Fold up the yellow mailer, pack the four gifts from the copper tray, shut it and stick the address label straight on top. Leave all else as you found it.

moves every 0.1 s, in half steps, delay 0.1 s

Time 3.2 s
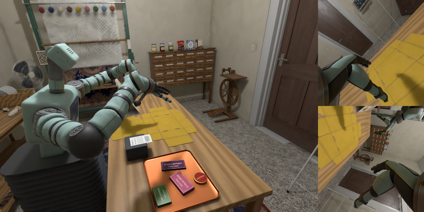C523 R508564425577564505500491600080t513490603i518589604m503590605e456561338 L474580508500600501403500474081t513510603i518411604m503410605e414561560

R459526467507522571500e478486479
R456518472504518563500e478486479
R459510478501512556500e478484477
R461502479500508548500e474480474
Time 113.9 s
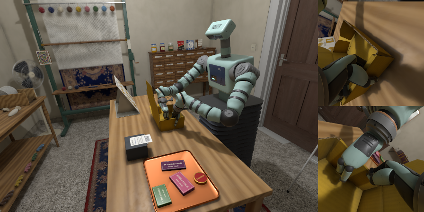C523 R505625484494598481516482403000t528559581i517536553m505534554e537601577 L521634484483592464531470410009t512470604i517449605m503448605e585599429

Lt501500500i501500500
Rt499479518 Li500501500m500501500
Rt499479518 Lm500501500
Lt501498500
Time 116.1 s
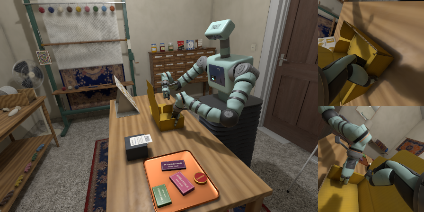C523 R510600511503593464471466410000t529554587i517535553m505534554e539604605 L520634483483592465531471409006t513468603i519450605m503449605e585599429

R502494575484528481500e539516560
R498496574484528483500e544516556 Li498513494m501504498
R491500573484528483500e543512554
R486504572484528483500e546510550
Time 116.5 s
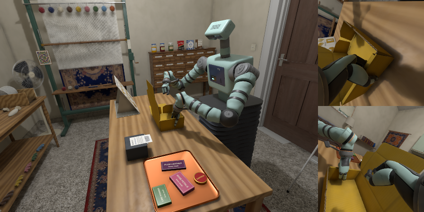C523 R510598527506587451447461424000t529554586i517535553m505534554e549609619 L520634484483592465531471409006t513468603i518450604m504449605e585599429

R484508571484528483500e548510545
R482512572484526483500e549508541
R484516571484528483500e549510536
R483518570484528483500e549510530
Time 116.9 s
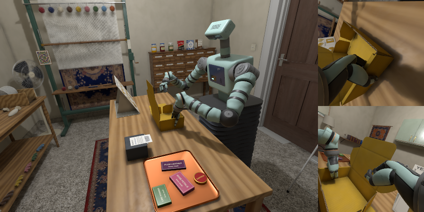C523 R506599543505579439428461443000t529554586i517535553m505534554e562612629 L520634484483592465530471409006t513468603i517450604m504449605e585599429

R482520568484528483500e548508524
R482522568484530483500e549506519
R482526568487530484500e545508516
R481530566487528484500e541508511
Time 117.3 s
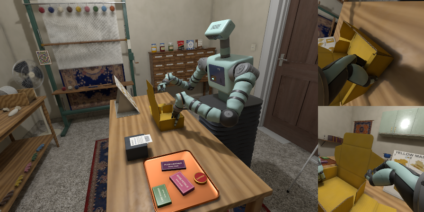C523 R502603558501571429412466465000t529554586i517535553m505534554e575615635 L520634484483592465530471409006t513468603i517450604m504449605e585599429

R479532567485528484500e540508508
R479536567487530484500e536506505
R479540567486530482500e532506500 Lt501485494m500503499
R478540563487530484500
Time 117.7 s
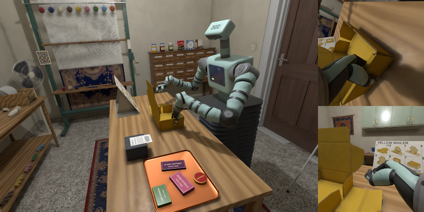C523 R497610573493563423404476489000t529554586i517535553m505534554e585617636 L520634484483592464531471409006t513468603i517450604m504449605e585600429

R478540558490528485500
R484536545491520489500
R492520523495510493500
hold
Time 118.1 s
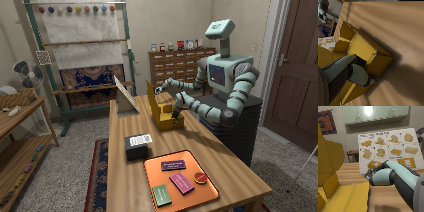C523 R493617584485557419401486508000t529554586i517535553m505534554e591618635 L520634484483592464531471409006t513468603i517450604m504449605e585599429

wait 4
R502500499
hold
R502500499
hold
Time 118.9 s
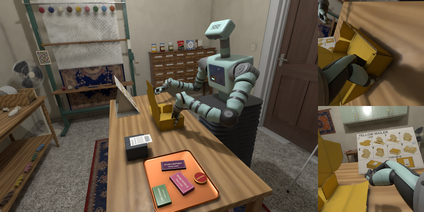C523 R493617584485557419401486508000t529554586i517535553m505534554e591618635 L520634484483592464531471409006t513468603i517450604m504449605e585599429

hold
Rt499500500i500500502
Rt500490509i500499515m500500508 Li500514494m500503500
Rt497462519i501522541m499512530
Rt491434514i503560541m499544543
Rt486428496i503570523m499573528
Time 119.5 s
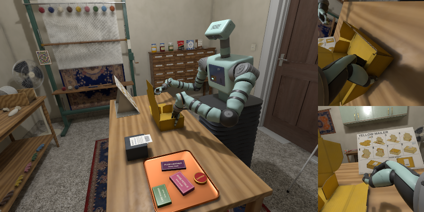C523 R493617584485557419401486508000t528535601i518540583m505537573e591618635 L520634484483592464531471409006t513468603i518450604m504449606e585599429

Rt487448487i499556498
Rt493471484i498527489
Rt499489492i498511493m500515494
Rt499496496
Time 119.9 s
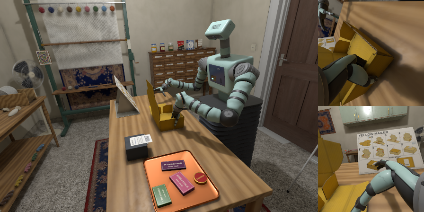C523 R493617584485557419401486508080t515471592i518607592m504605593e591618635 L520634484483592464531471409006t513468603i518450604m504449606e585599429

Rt501498498
hold
Rt498500499i500500501
R500506500t497503502
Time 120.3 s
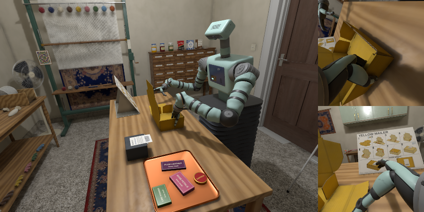C523 R493617584485557419401486508080t516468589i518610589m503610591e591618635 L520634484483592464531471409006t513468603i518450604m504449606e585599429

R499512503t498505503i500497502m500498501
R498516505t499502502i500496503m500497502
R499516507t500504504i500493505m500495505
R500516504t500508506i500492506m500490508
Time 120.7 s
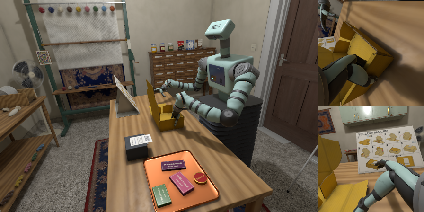C523 R492619585485557419401486508080t513472592i518607592m504608592e591619635 L520634484483592464531471409006t513468603i518450604m504449606e585599429

R500516504t500509506i500494504m500495504
R498518505t500508505i500495504m500494504
R498518505i500495504m500494504
R500516504t500505503i500491506m500489507
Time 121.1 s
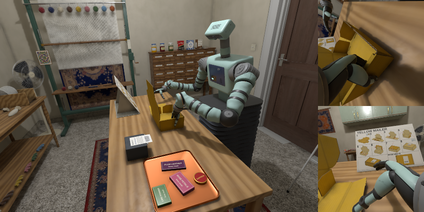C523 R492623586485557419401486508080t513481598i518600598m504601599e591619634 L520634484483592464531471409006t513468603i518450604m504449606e585599429

R500516504501500502500t500505503i500493504m500494503
R498516505t500506503i500492504m500494503e497504493
R498516505t500506503i500493503m500494502
R498516505t500506502m500490501
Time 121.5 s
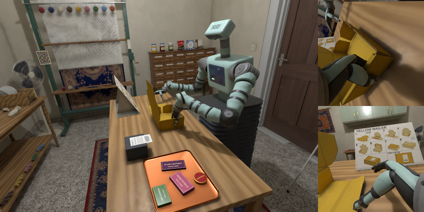C523 R491626588485557419401485508080t513487602i518591603m504592604e592620633 L520634484483592464531471409006t513468603i518450604m504449606e585599429

R500516504t500505502i500495502m500495501
R500516504t500509501i500494501m500495500
R500518504t500508501i500494500m500494500
R498518505t500509500i500491500m500490500
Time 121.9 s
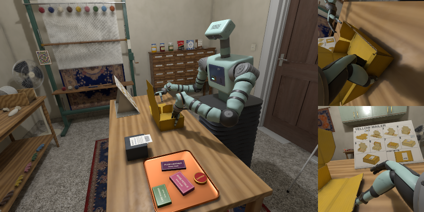C523 R490629589485557419401485508075t513495605i518583606m504584605e592621632 L520634484483592464531471409006t513468603i518450604m504449606e585599429

R498516505t500504500i500497500m500495500
R500512504t500504500i500496500m500495500
Ri500499500m500499500
Rt500509500i500494500m500497500
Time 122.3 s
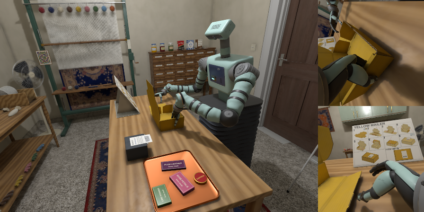C523 R490632590485557419401485508062t513502605i517577606m504576605e592621631 L520634484483592464531471409006t513468603i518450604m504449606e585599429

Rt500502500i500498500m500499500
Rt500507500i500496500m500497500
R502510499t500501500i501500500m500499500
R501522497t500498500i500501500m499500500
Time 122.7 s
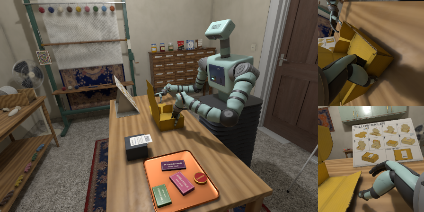C523 R490632590485557420401485508053t513508605i517573606m504574605e592621631 L520634484483592464531471409006t513468603i518450604m504449606e585599429

R502530495t500496500m500501500
R502532495
R504524488
R507510475
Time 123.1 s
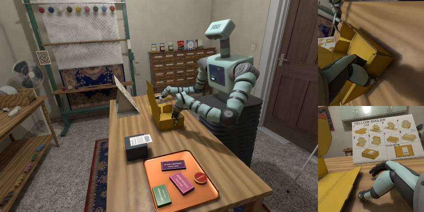C523 R490638588485557419401485508057t513505605i517574606m504574605e592622629 L520634484483592464531471409006t513468603i518450604m504449606e585599429

R510498470
R508490473
R509484475e499504492
R509486475
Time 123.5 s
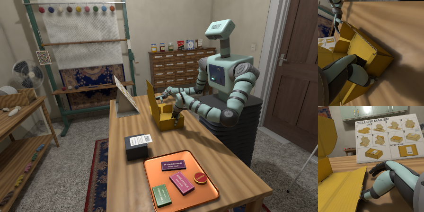C523 R491637582485557420401485508057t513505605i517575606m504574605e593624627 L520634484483592464531471409006t513468603i518450604m504449606e585599429

R510484472
R511480468
R508472471
R506460478500498500500
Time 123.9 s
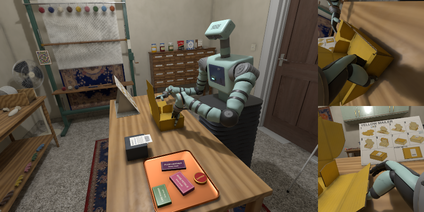C523 R493633576485557420401485508057t513505605i517575606m504574605e594625625 L520634484483592464531471409006t513468603i518450604m504449606e585599429

R508458477499490503500
R508466473498478505500t500499500
R508474473497470508500e461484522
R505480476498466512500t502498500i500501500m500501500e462486518
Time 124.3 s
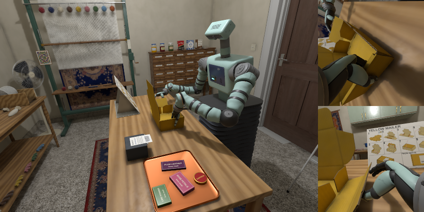C523 R495624571492557418402483497057t511505605i517575606m504574605e591623627 L520634484483592464531471409006t513468603i518450604m504449606e585599429

R506486483500466515500
R506490489499468520500t501498500i501501500m500502500
R508492493500468522500t500498500i501501500m500502500
R509492494500468522500
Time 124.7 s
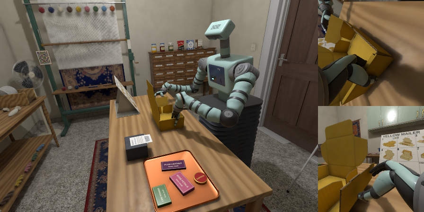C523 R496621567506556418408471473061t513503605i517577605m504576605e584621630 L520634484483592465531471409006t513468603i518450604m504449606e585600429

R506494493500470522500t500498500i501502500m500502500
R505496491500472522500
R504498490499472524500t500498500i501503500m500503500
R504500488497472525500i501501500m500501500
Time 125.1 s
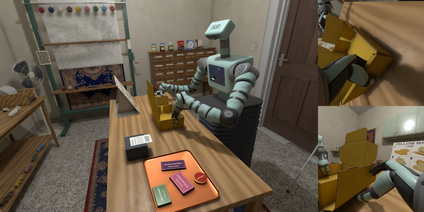C523 R498619566515559420423456454065t513501605i517579605m504578605e578620629 L520634484483592465531471409006t513468603i518450604m504449606e585600429

R506500487495472526500t500497500i501503500m500503500
R505500485493474526500t500499500i501501500m500501500
R504500483493474526500t500497500i501503500m500503500
R504500483493476526500t500499500i501501500
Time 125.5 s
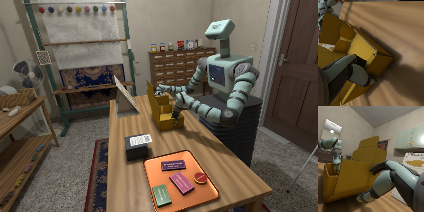C523 R498619563519559421444440442070t513498605i518582605m504580605e572620625 L520634484483592465531471409006t513468603i518450604m504449606e585600429

R506500483493476526500t500496500i501503500m500504500
R505498481494476528500t500499500i501501500m500501500
R504498477492478529500t500497500i500503500m500503500
R505498474494478528500t500499500m500501500
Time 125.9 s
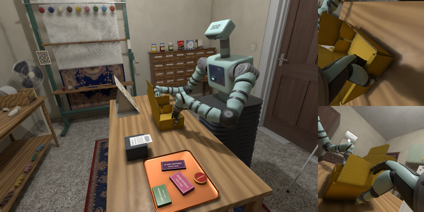C523 R499619559521559422469428438076t513495605i518585605m504583605e566619621 L520634484483592465531471409006t513468603i518450604m504449606e585600429

R508496473497478529500t500498500m500502500
R508496471497478529500t501500500m500499500
R509496468497478529500t500502500i500498500
R510494466498480527500t500507501i500495501m500497500
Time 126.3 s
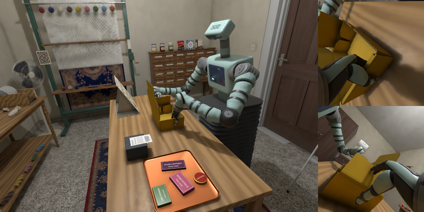C523 R500618553520561423497422438079t513494605i518587605m503584605e560618616 L520634484483592465531471409006t513468603i518450604m504449606e585600429

R513498462499484520500t500515502i499490502m500495500
R511502459498490512500t501524501i499484503m500491500e489502468
R513508458499494507500t501523500i499485502m500491500
R513514458t501526496i500482500m500490500
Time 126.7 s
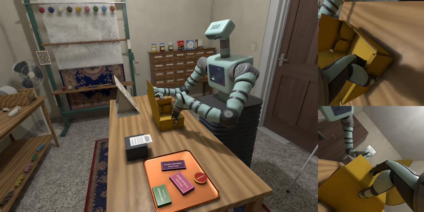C523 R502617544520562424514422440052t513512606i517576607m503577605e557618610 L520634484483592465531471409006t513468603i518450604m504449606e585599429

R510514466503498503500t501513496i500488498m500493499
R507514475513498506500t499488499i501499497m500496501
R508514477523500508500t500479499i501509497m500504501 Lm500501500
R509514479532500509500t500478499i501510498m500504501
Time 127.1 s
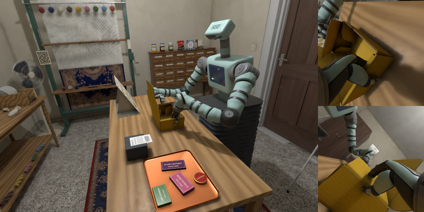C523 R503619539519568429518427434038t512517604i517566606m503569605e556619606 L520634483483592465531471409006t513469604i518452604m504450606e586599429

R505512485536500509500t500488499i500505499m500500499
R503512492536500509500i500502500m500501499
R502514495536500509500t500503500i500500501m500501500
R503516497536500509500t500502501i500497501m500501501
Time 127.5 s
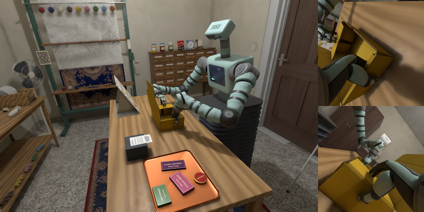C523 R504622536514585450522448418060t512501604i518574604m503572604e554616608 L520634483483592465531471409006t513469603i518451604m504450606e586600429

R504520499534500514500t500507501m500500501e484488502
R506524500530502520500i500496500m500498500
R509524501527502524500t501508500i500495500m500497500
R510524504524502523500t501506500i500495500m500497500
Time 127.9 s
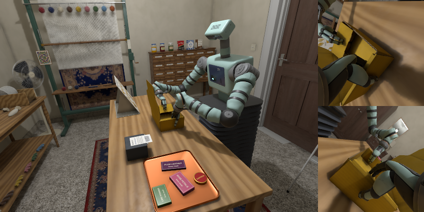C523 R505627537502596472526473407052t512507605i518571605m503572605e551615609 L520634483483592465531471409006t513469603i518451604m504450606e585600429

R509522505523502521500t500506500i500495500m500497500
R507520506527504519500t500505500i500494500m500496500
R504518505530504520500t500505500i500495500m500496500
R503514503530504520500t500505499i500494500m500495500e490492496
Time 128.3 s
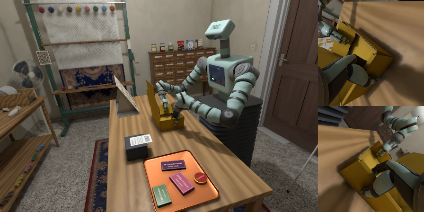C523 R506631538486599492526496404041t513514605i518566605m503568605e552615611 L520634483483592465531471409006t513469603i518451604m504450606e585600429

R505510507525506520500t500505499i500495500m500496500
R504508511516506519500t500504499i500495499m500496499
R503506512508502514500t500504500i500495500m500496500
Rt500503500m500497500
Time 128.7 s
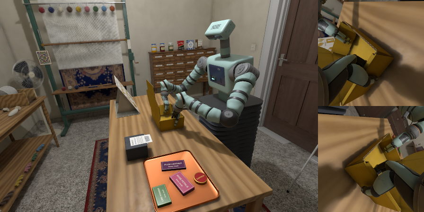C523 R506632540472596509521515403032t513519604i517563605m503564605e552614611 L520634484483592465531471409006t513468603i518451604m504449606e585599429

hold
R501504502502500499500i500494499
hold
hold
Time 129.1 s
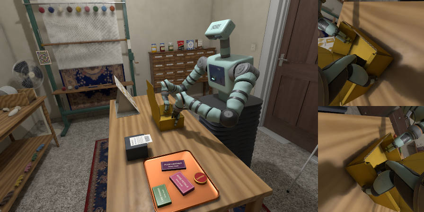C523 R506632540471595510521516404028t513521604i517562605m503562605e552615611 L520634484483592465531471409006t513468603i518450604m504449606e585599429

hold
hold
hold
hold
hold
hold
hold
hold
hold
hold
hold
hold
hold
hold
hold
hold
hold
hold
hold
Li499515494m500503499
hold
hold
hold
hold
hold
Lt500486495
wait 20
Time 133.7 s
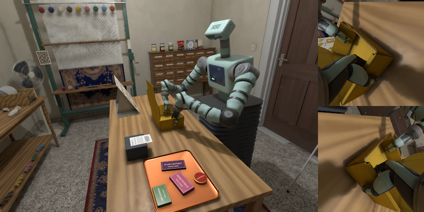C523 R506633540471595510521517404028t513521604i517562605m503562605e552615611 L520634484483592465531471409006t512468603i517450604m504449606e585599429

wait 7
R500502504490498497500
R499502507481496495500
R499500509476494495500
R499498509474492493500
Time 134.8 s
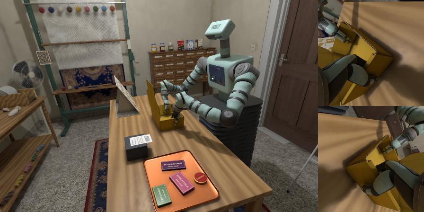C523 R506633541473596501523507403028t513521604i517562605m503562605e554616612 L520634484483592465531471409006t512468603i517450604m504449606e585599429

R501500508471490492500t500503499i500493499m500496499
R500500506471492492500i500492499
R499500507475494491500t500504499i500492499m500496499e512508497
R499498507478494494500t500504499i500491498m500496499
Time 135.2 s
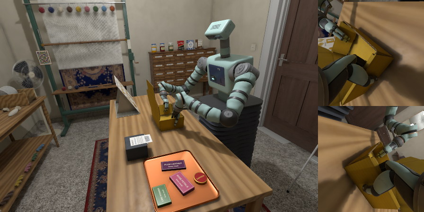C523 R506632541479595479529486405024t513523603i517560605m503560605e559618614 L520634484483592465531471409006t512468603i517450604m504449606e585599429

R500500504486496497500t500505499i500491498m500496499
Rt500505499i500490498m500496499
Rt500506499i500490498m500496499
Rt501507498i500489497m500495499
